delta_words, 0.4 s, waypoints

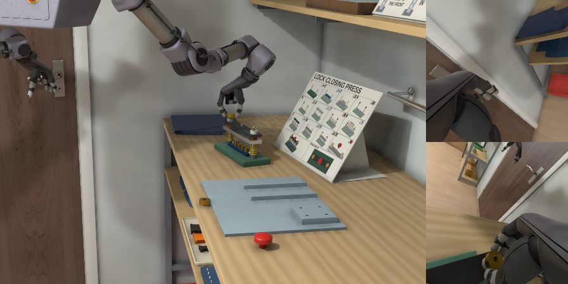R 69 461 2018, 1 100 1, -91 0 41, 27, tips 15 26 124, 22 69 125, 5 68 125, -11 40 66, -27 38 59. L -618 415 2139, 0 100 0, -48 0 -88, 96, tips 15 12 123, 26 -105 124, 5 -106 125, -16 -106 122, -40 -102 103. Base. Camera 589, 0 27 96, 100 -1 0

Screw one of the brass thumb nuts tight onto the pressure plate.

R left 1 near 1 tipnear 1 cw 4 close 3t500504500i500502500m500500500r500500499l500500500 L right 0 tipaway 0t500500500 B500500500
